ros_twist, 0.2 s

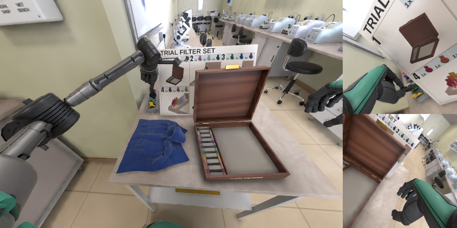R 518 -295 180, 1 1 -100, 97 25 1, 40, tips 15 19 124, 21 74 125, 4 74 125, -12 75 122, -28 77 109. L 636 284 136, -8 22 -97, -93 -37 0, 0, tips 15 -38 124, 16 -54 126, 6 -44 70, -10 -41 62, -21 -40 56. Base. Head 17 31. Camera 179 26 424, 70 25 -67, 28 -96 -6

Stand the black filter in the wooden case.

right_twist: {linear: {x: 0.000, y: 0.000, z: 0.000}, angular: {x: 0.00, y: 0.00, z: 0.00}}
right_gripper: {position: 0.040}
right_thumb: {thumb_x: 0.000, thumb_y: 0.000, thumb_z: 0.000}
right_index: {index_x: 0.000, index_y: 0.000, index_z: 0.000}
right_middle: {middle_x: 0.000, middle_y: 0.000, middle_z: 0.000}
right_ring: {ring_x: 0.000, ring_y: 0.000, ring_z: 0.000}
right_little: {little_x: 0.000, little_y: 0.000, little_z: 0.000}
left_twist: {linear: {x: -0.151, y: -0.169, z: -0.005}, angular: {x: -0.01, y: 0.01, z: -0.07}}
left_gripper: {position: 0.000}
left_thumb: {thumb_x: 0.000, thumb_y: 0.000, thumb_z: 0.000}
left_index: {index_x: 0.000, index_y: 0.000, index_z: 0.000}
left_middle: {middle_x: 0.000, middle_y: 0.000, middle_z: 0.000}
left_ring: {ring_x: 0.000, ring_y: 0.000, ring_z: 0.000}
left_little: {little_x: 0.000, little_y: 0.000, little_z: 0.000}
cmd_vel: {linear: {x: 0.000, y: 0.000}, angular: {z: 0.00}}
head: {pan: 0.00, tilt: 0.00}
